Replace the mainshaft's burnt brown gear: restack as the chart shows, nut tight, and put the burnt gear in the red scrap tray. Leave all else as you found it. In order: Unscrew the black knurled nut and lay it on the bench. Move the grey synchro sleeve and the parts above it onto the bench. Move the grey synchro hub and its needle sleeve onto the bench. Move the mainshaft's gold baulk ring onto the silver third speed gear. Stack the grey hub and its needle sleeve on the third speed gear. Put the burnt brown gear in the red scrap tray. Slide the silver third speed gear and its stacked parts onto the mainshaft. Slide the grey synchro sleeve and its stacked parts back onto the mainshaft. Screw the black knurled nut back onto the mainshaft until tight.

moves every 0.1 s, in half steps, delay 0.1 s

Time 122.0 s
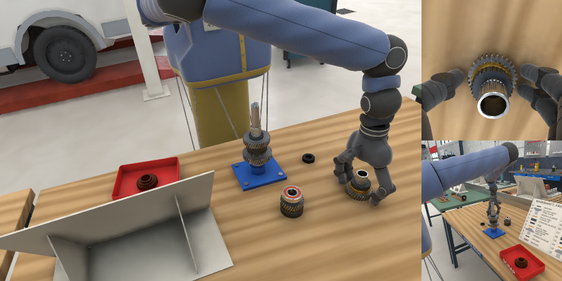C536 R583653389500600501460499592072t500452676i515546678m485547678e486520408

R500496500498502499500t500505500i500495500m500495500
Rt500505500i500495500m500495500
R502498501498498501500t500505500m500495500
R503498503498498501500t500505500i500496500m500495500
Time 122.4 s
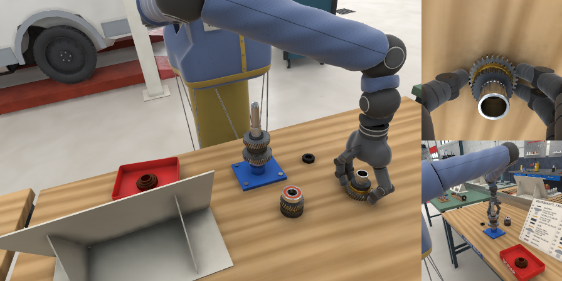C536 R583653389500600500461500592061t500458676i515541678m485542678e486520408

R503498503500502500500t500500501i500500501m500495500
Rm500500501
R501498502500500500500t500508498i500495499m500496499
Rt500517496i500488498m500490498
Rt500522494i500483497m500484497
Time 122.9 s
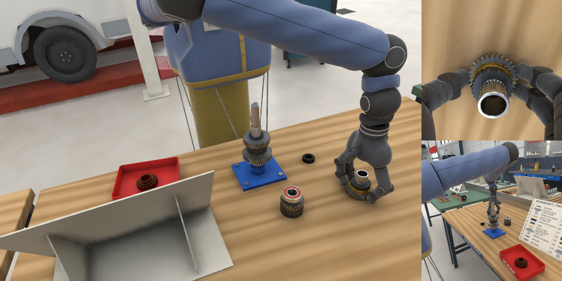C536 R583652389500600500461500592058t500460677i515540678m485540678e486520408

Ri500484497
Rt500522495i500483497m500484497
R502496501t500522494
R502486501
R501476504e501484504
R501468502
R501468504
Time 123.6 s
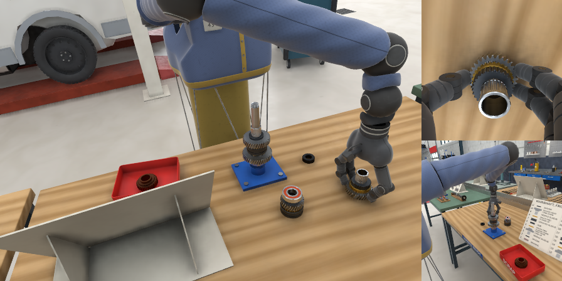C536 R583651389500600500461500592055t500461676i515539678m485539678e486518408

R501476502
hold
R502492501
hold
